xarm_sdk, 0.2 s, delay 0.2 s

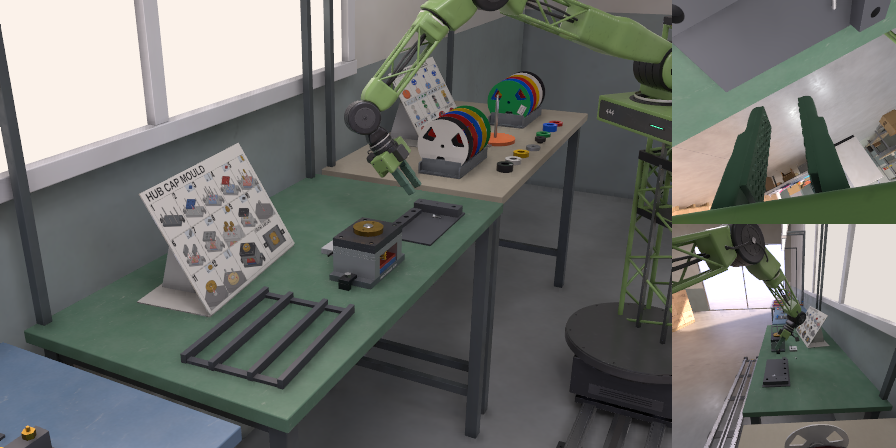R 915 91 122, -52 28 -81, -75 -60 28, 26. Base. Camera 1749 1817 788, -31 -88 -37, -94 34 -2
arm.set_servo_cartesian([914.7, 90.7, 121.6, 161.1, 31.6, -61.3])
arm.set_gripper_position(209)
base.move(0.0, 0.0, 0.0)

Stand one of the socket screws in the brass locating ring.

arm.set_servo_cartesian([854.0, 39.0, 87.8, 167.1, 48.1, -51.7])
base.move(-0.1, -0.1, 0.0)
